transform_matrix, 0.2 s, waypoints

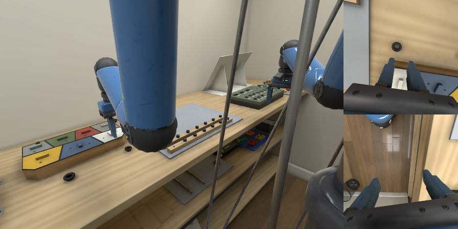R 456 -353 88, 0 0 -100, 74 67 0, 94. L 403 348 78, 0 1 -100, -50 87 1, 30. Base. Camera -189 230 364, 92 -13 -38, -16 -98 -6
right matrix: -0.671 0.741 -0.001 0.456 0.741 0.671 0.002 -0.353 0.002 0.001 -1.000 0.088; gripper: 0.094
left matrix: -0.867 -0.498 0.004 0.403 -0.498 0.867 0.013 0.348 -0.010 0.010 -1.000 0.078; gripper: 0.030
base: 0.000 0.000 0.000

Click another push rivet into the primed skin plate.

right matrix: -0.678 0.735 0.001 0.456 0.735 0.678 -0.004 -0.353 -0.004 -0.002 -1.000 0.088
left matrix: -0.868 -0.497 0.000 0.377 -0.497 0.868 -0.004 0.190 0.002 -0.003 -1.000 0.063
